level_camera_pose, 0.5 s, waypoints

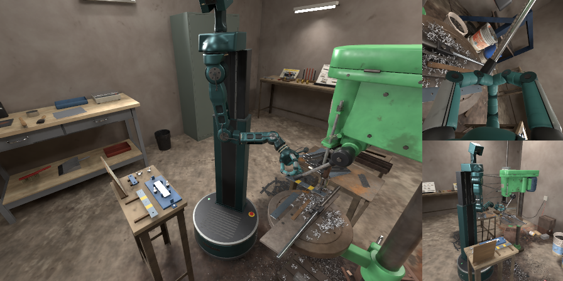R 374 583 713, -4 20 -98, -87 -49 -7, 0, tips 0 -7 135, 6 3 136, -6 3 136. Base. Camera 1503, -2 47 88, 100 4 0
R593646428496520402413451493000t500500500i500500500m500500500 B500500500

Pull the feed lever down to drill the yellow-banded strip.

R594647427496521402413451493000t500503496i491495491m507495491
